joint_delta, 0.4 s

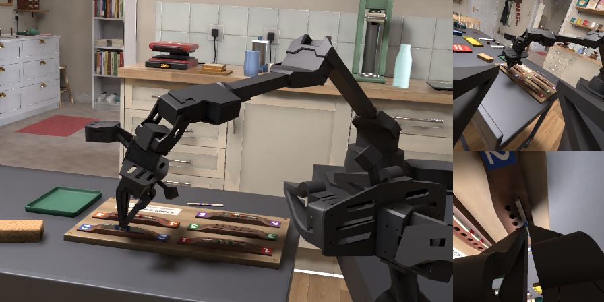R joints 44 53 47 -19 67 56, 547 -83 38, 38 -5 -92, 12 99 -1, 2. L joints 35 -21 160 150 51 21, 285 214 205, 53 -85 -4, -85 -53 4, 66. Camera 372 795 382, 2 -97 -24, -100 -3 6

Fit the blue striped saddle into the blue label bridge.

R497502502497498498498
